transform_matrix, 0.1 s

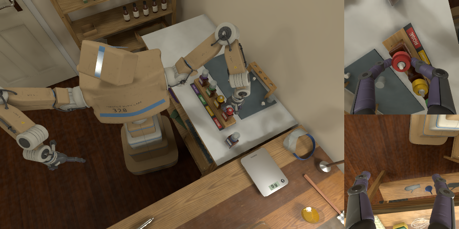R 301 -363 185, 0 0 -100, 0 100 0, 126, tips 0 -74 146, 0 74 147. L 205 536 134, 0 -1 -100, -31 -95 1, 34, tips 0 25 146, 0 -25 146. Base. Camera 617 96 1145, -42 10 -90, 25 97 -1
right matrix: -1.000 0.001 -0.002 0.301 0.001 1.000 0.000 -0.363 0.002 0.000 -1.000 0.185; gripper: 0.126; thumb: 0.000 -0.074 0.146; index: 0.000 0.074 0.147
left matrix: 0.951 -0.308 -0.003 0.205 -0.308 -0.951 -0.006 0.536 -0.001 0.007 -1.000 0.134; gripper: 0.034; thumb: 0.000 0.025 0.146; index: 0.000 -0.025 0.146
base: 0.000 0.000 0.000

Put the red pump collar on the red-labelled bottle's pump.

right matrix: -1.000 0.001 -0.002 0.301 0.001 1.000 -0.001 -0.362 0.002 -0.001 -1.000 0.185
left matrix: 0.954 -0.300 -0.004 0.205 -0.300 -0.954 -0.007 0.536 -0.002 0.008 -1.000 0.133; gripper: 0.019; thumb: 0.000 0.016 0.144; index: 0.000 -0.012 0.143
